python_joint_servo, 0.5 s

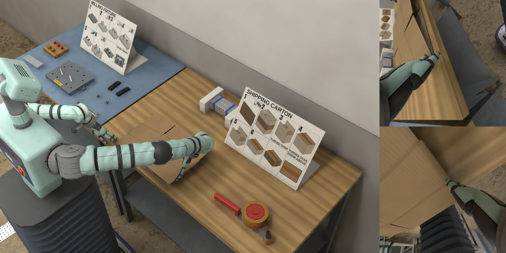R joints 74 52 -110 54 -59 96 -122, 455 -267 104, -26 91 -33, -38 -41 -83, 28, tips 46 87 63, 22 124 76, 3 132 82. L joints 17 40 -45 115 52 -83 9, 358 163 13, 15 36 -92, -44 86 26, 20, tips 47 -87 62, 22 -115 82, 4 -125 88. Torso joints 373. Base. Camera -325 -1251 1643, 46 51 -73, 70 -71 -5
right.servo_j([1.300, 0.900, -1.920, 0.945, -1.037, 1.677, -2.123])
right.gripper.move(0.028)
right.move_thumb(0.046, 0.087, 0.063)
right.move_index(0.022, 0.124, 0.076)
right.move_middle(0.003, 0.132, 0.082)
left.servo_j([0.293, 0.699, -0.782, 2.010, 0.899, -1.442, 0.166])
left.gripper.move(0.020)
left.move_thumb(0.047, -0.087, 0.062)
left.move_index(0.022, -0.115, 0.082)
left.move_middle(0.004, -0.125, 0.088)
torso.move(0.373)
base.move(0.000, 0.000, 0.000)

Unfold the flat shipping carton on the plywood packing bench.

right.servo_j([1.430, 1.060, -1.932, 1.284, -0.997, 1.435, -1.878])
right.gripper.move(0.007)
right.move_index(0.023, 0.101, 0.097)
right.move_middle(0.005, 0.109, 0.101)
left.servo_j([0.346, 0.653, -0.787, 1.976, 1.000, -1.574, 0.270])
left.gripper.move(0.033)
left.move_thumb(0.046, -0.087, 0.063)
left.move_index(0.027, -0.130, 0.064)
left.move_middle(0.009, -0.135, 0.075)
